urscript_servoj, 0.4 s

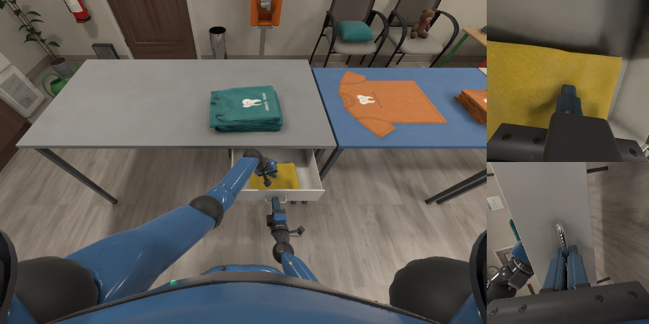R joints -27 -24 91 -105 -27 24, 442 -140 695, 97 1 -24, -24 0 -97, 8. L joints -28 34 42 27 -56 17, 587 -149 678, 15 -51 -85, -4 -86 51, 0. Torso joints 591. Base. Head 0 56. Camera 101 0 1505, 56 0 -83, 0 -100 0
servoj([-0.4750, -0.4187, 1.5820, -1.8400, -0.4719, 0.4221]) # right
rq_move(234) # right
servoj([-0.4871, 0.6003, 0.7374, 0.4775, -0.9809, 0.2921]) # left
rq_move(255) # left
set_torso([0.591])
set_base([0.000, 0.000, 0.0000])
set_head([0.0004, 0.9769])

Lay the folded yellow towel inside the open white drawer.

servoj([-0.4752, -0.4198, 1.5849, -1.8400, -0.4757, 0.4255]) # right
rq_move(247) # right
servoj([-0.4461, 0.5470, 0.8224, 0.4762, -1.0316, 0.2696]) # left
rq_move(254) # left
set_base([0.000, 0.000, 0.0001])
set_head([-0.0015, 0.9782])
